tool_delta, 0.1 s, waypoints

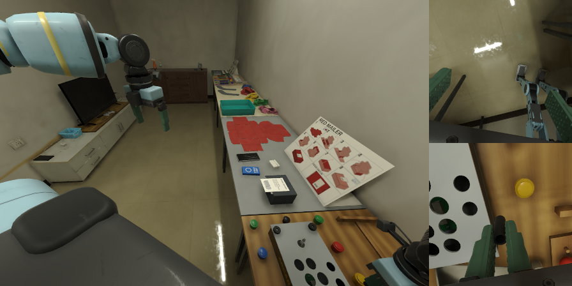R 425 518 87, 0 100 0, 100 0 9, 13. L -211 234 433, 0 100 0, 89 0 -45, 110. Base. Camera 647, 0 59 81, 100 0 0

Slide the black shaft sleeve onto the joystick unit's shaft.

R546461485500500498496 L500500500500500500500 B500500500
